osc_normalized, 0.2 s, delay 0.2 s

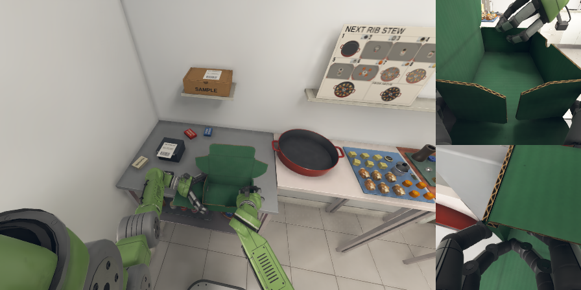R 503 -63 65, 78 -12 -61, -7 96 -28, 10, tips 18 -14 145, 18 12 143, -18 7 148, -18 -3 143. L 487 118 31, 3 -97 -25, -100 -3 0, 126, tips 18 91 136, 18 -90 137, -18 -90 136, -18 91 136. Base. Camera 111 15 749, 68 12 -72, 18 -98 0

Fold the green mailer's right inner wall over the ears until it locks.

[-0.002, 0.000, 0.001, 0.000, 0.000, 0.000, 1.00, 0.000, 0.000, 0.000, 0.000, -0.008, 0.000, 0.000, -0.008, 0.001, 0.000, 0.006, 0.001, -0.003, 0.000, 0.001, 0.000, 0.000, 0.000, -1.00, 0.000, 0.000, 0.000, 0.000, 0.000, 0.000, 0.000, 0.000, 0.000, 0.000, 0.000, 0.000, 0.000, 0.000, 0.000]
